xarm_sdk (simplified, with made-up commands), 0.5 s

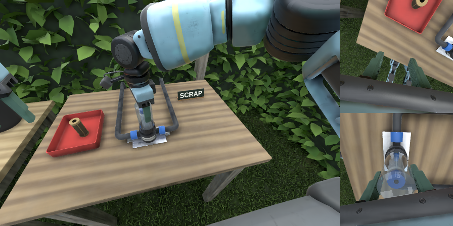R 532 3 148, 0 0 -100, 97 26 0, 58. L 460 291 246, 0 0 -100, 26 -97 0, 52. Base. Camera 202 -17 452, 70 -15 -69, -21 -98 0
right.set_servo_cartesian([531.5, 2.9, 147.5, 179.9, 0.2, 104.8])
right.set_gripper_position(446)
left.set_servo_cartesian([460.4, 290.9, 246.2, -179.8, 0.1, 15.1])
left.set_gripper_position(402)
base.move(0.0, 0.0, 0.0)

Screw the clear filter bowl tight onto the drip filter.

right.set_servo_cartesian([530.0, 1.3, 142.4, 179.9, 0.7, 76.3])
right.set_gripper_position(368)
left.set_servo_cartesian([460.6, 290.8, 245.8, -179.8, 0.2, 15.1])
base.move(-0.1, -0.1, 0.0)
